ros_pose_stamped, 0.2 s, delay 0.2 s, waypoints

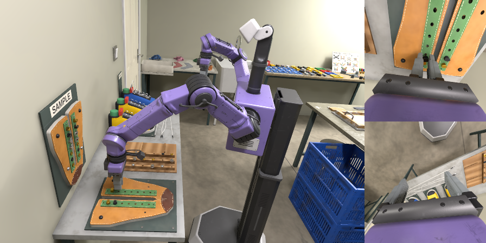R 325 -224 318, 0 0 -100, 0 100 0, 94. L 509 477 54, 1 0 -100, -28 96 0, 16. Base. Camera 141 1113 707, 19 -87 -45, -97 -25 8
right_pose: {position: {x: 0.3253, y: -0.2238, z: 0.3179}, orientation: {x: 0.000, y: 1.000, z: 0.000, w: 0.000}}
right_gripper: {position: 0.0940}
left_pose: {position: {x: 0.5093, y: 0.4767, z: 0.0542}, orientation: {x: -0.143, y: 0.990, z: -0.001, w: 0.002}}
left_gripper: {position: 0.0158}
base: {forward: 0.0000, left: 0.0000, turn_left: 0.000}

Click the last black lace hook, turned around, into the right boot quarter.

right_pose: {position: {x: 0.3261, y: -0.2230, z: 0.3178}, orientation: {x: 0.000, y: 1.000, z: 0.000, w: 0.000}}
left_pose: {position: {x: 0.5093, y: 0.4767, z: 0.0482}, orientation: {x: -0.138, y: 0.990, z: -0.001, w: 0.002}}
left_gripper: {position: 0.0000}
